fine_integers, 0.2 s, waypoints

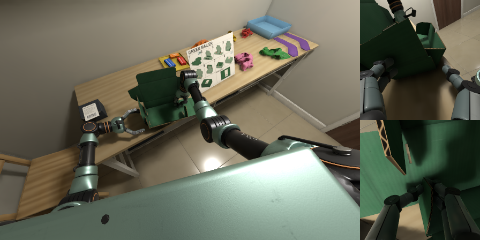R 630 -135 20, 6 19 -98, 3 98 19, 0, tips 0 0 142, 12 15 148, -12 11 148. L 528 127 66, 23 -91 -35, -89 -5 -45, 97, tips 0 56 146, 12 -61 146, -12 -55 147. Base. Camera 116 -15 671, 51 -12 -85, -23 -97 0
62992,-13484,1999,510,30660,2911,0,0,14,14192,1151,1488,14835,-1151,1089,14754,52772,12657,6615,13884,-17939,14421,9652,0,5578,14603,1152,-6085,14583,-1152,-5481,14651,0,0,0

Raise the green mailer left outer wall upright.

62830,-13584,-112,507,30773,2810,0,0,1689,13214,1152,-1032,13737,-1152,-1061,13719,52901,12606,6507,13896,-17952,14373,9559,0,5618,14598,1152,-5738,14633,-1151,-5513,14626,1,-8,0
